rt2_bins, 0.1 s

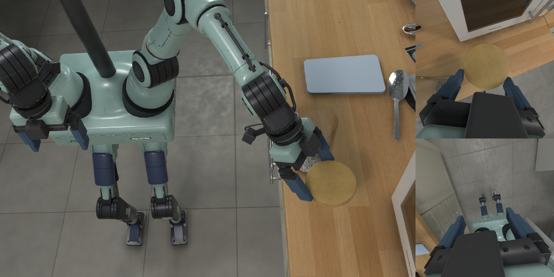R 296 34 257, 0 0 -100, 0 -100 0, 94. L 349 553 180, 27 46 -85, 86 -51 0, 92. Camera 818 424 1021, -56 -9 -82, -2 100 -10

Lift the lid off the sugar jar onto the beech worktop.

0 128 128 128 128 128 128 0 129 128 111 128 128 128 27
